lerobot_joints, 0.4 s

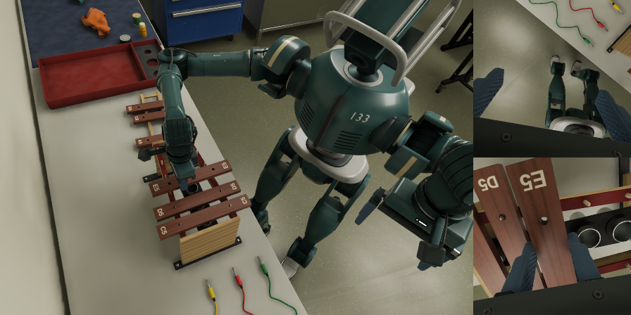R joints 83 50 -76 104 -93 100 78, 455 -232 247, 0 -1 -100, -42 -91 1, 37. L joints 152 42 -122 89 -47 105 -140, 401 249 523, 0 0 -100, 0 -100 0, 110. Torso joints 435. Base. Camera 776 146 1029, -50 -32 -80, -65 76 10
{"right_j1.pos": 82.7, "right_j2.pos": 50.4, "right_j3.pos": -76.0, "right_j4.pos": 104.4, "right_j5.pos": -92.7, "right_j6.pos": 99.7, "right_j7.pos": 78.0, "right_grip.pos": 34, "left_j1.pos": 152.2, "left_j2.pos": 41.6, "left_j3.pos": -122.3, "left_j4.pos": 89.2, "left_j5.pos": -47.1, "left_j6.pos": 104.9, "left_j7.pos": -139.9, "left_grip.pos": 100, "t1.pos": 435.5, "forward.pos": 0.0, "left.pos": 0.0, "turn_left.pos": 0.0}

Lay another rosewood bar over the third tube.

{"right_j1.pos": 81.0, "right_j2.pos": 50.2, "right_j3.pos": -76.8, "right_j4.pos": 104.1, "right_j5.pos": -94.2, "right_j6.pos": 97.9, "right_j7.pos": 77.8, "right_grip.pos": 26, "left_j1.pos": 152.2, "left_j2.pos": 41.6, "left_j3.pos": -122.3, "left_j4.pos": 89.2, "left_j5.pos": -47.1, "left_j6.pos": 104.9, "left_j7.pos": -139.9, "left_grip.pos": 100, "t1.pos": 435.5, "forward.pos": 0.0, "left.pos": -0.1, "turn_left.pos": 0.0}
